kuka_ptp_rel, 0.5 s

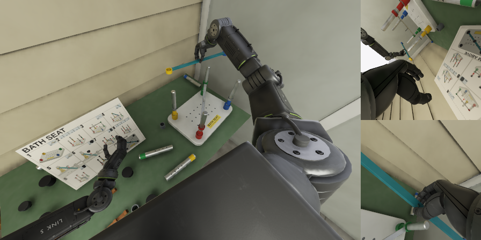R joints 65 51 -41 61 62 -70 -1, 649 -458 342, 0 0 -100, 100 0 0, 13, tips 13 26 104, 20 52 106, 5 52 105, -9 36 47, -18 35 42. L joints 44 56 -101 126 -69 -57 23, 437 113 236, 99 13 4, -13 99 2, 42, tips 13 -12 104, 18 -67 105, 4 -67 105, -10 -67 102, -23 -68 92. Torso joints 713. Base. Camera 115 -35 712, 49 -28 -82, -49 -87 0

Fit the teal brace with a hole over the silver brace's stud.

R: PTP_REL {A1 0.24, A2 -0.41, A3 -0.08, A4 -0.93, A5 -0.02, A6 0.17, A7 -0.49}
R: GRIP(0.3)
L: PTP_REL {A1 0.11, A2 -0.22, A3 0.08, A4 -0.25, A5 0.30, A6 0.14, A7 -0.03}
L: GRIP(42.5)
SET_base({forward -57.2, left 77.2, turn_left -5.25})
